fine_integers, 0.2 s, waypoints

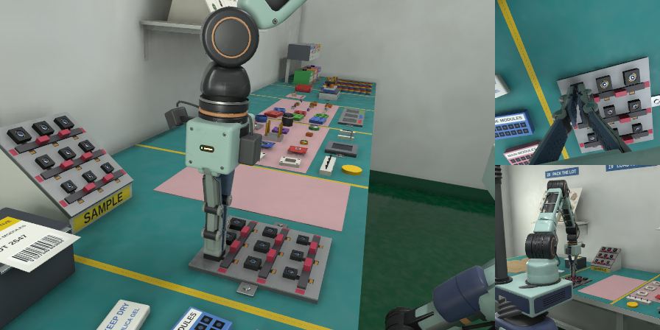R 508 261 35, 1 1 -100, 1 -100 -1, 5. Base. Camera 330 708 330, 28 -90 -34, -94 -32 8
50823,26076,3456,-31346,-161,-87,464,0,0,0

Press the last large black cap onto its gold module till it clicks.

50896,26008,1756,-31318,-170,-115,612,-8,-7,1
